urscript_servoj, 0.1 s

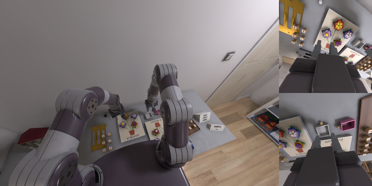R joints 9 37 26 100 0 18 -8, 420 -247 111, -1 0 -100, -3 -100 0, 38. L joints -27 12 51 84 0 32 43, 390 20 178, 1 -1 -100, 27 -96 1, 30. Torso joints 813. Base. Head -17 50. Camera 16 -24 864, 62 -19 -76, -30 -96 0
servoj([0.1598, 0.6449, 0.4565, 1.7425, 0.0009, 0.3072, -0.1336]) # right
rq_move(152) # right
servoj([-0.4726, 0.2142, 0.8886, 1.4708, 0.0007, 0.5535, 0.7429]) # left
rq_move(174) # left
set_torso([0.813])
set_base([0.000, 0.000, 0.0000])
set_head([-0.3001, 0.8694])

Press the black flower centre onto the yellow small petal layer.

servoj([0.1589, 0.6465, 0.4560, 1.7408, -0.0010, 0.3076, -0.1309]) # right
servoj([-0.3632, 0.1778, 0.8497, 1.4828, -0.0107, 0.6273, 0.6078]) # left
set_base([0.000, 0.000, 0.0001])
set_head([-0.2984, 0.8694])
